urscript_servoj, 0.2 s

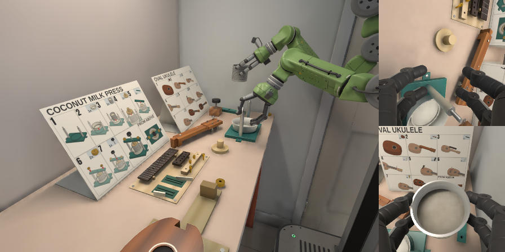R joints 13 -22 38 118 162 102 -134, 534 -244 270, 79 6 -61, 7 -100 0, 70, tips 18 -45 146, 18 41 146, -18 41 147, -18 -45 147. L joints -38 -52 81 73 122 101 11, 438 59 130, 52 16 -84, 85 5 53, 51, tips 19 37 146, 18 -30 146, -18 -30 147, -18 30 147. Torso joints 815. Base. Camera 319 880 440, 38 -84 -40, -91 -41 -1
servoj([0.2333, -0.3770, 0.6694, 2.0665, 2.8332, 1.7786, -2.3388]) # right
rq_move(114) # right
set_thumb([0.018, -0.045, 0.146]) # right
set_index([0.018, 0.041, 0.146]) # right
set_middle([-0.018, 0.041, 0.147]) # right
set_ring([-0.018, -0.045, 0.147]) # right
servoj([-0.6676, -0.9008, 1.4201, 1.2777, 2.1305, 1.7605, 0.1898]) # left
rq_move(151) # left
set_thumb([0.019, 0.037, 0.146]) # left
set_index([0.018, -0.030, 0.146]) # left
set_middle([-0.018, -0.030, 0.147]) # left
set_ring([-0.018, 0.030, 0.147]) # left
set_torso([0.815])
set_base([0.000, 0.000, 0.0000])

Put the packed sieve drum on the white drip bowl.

servoj([0.1287, -0.4343, 0.6698, 2.1275, 2.7512, 1.7649, -2.2517]) # right
rq_move(143) # right
set_thumb([0.018, -0.037, 0.146]) # right
set_index([0.018, 0.024, 0.144]) # right
set_middle([-0.018, 0.024, 0.144]) # right
set_ring([-0.018, -0.025, 0.145]) # right
servoj([-0.6451, -0.9689, 1.3966, 1.3189, 2.1374, 1.6100, -0.0529]) # left
rq_move(158) # left
set_thumb([0.019, 0.032, 0.146]) # left
set_index([0.018, -0.031, 0.147]) # left
set_middle([-0.018, -0.031, 0.147]) # left
set_ring([-0.018, 0.031, 0.147]) # left
set_torso([0.812])
set_base([0.000, 0.000, -0.0001])
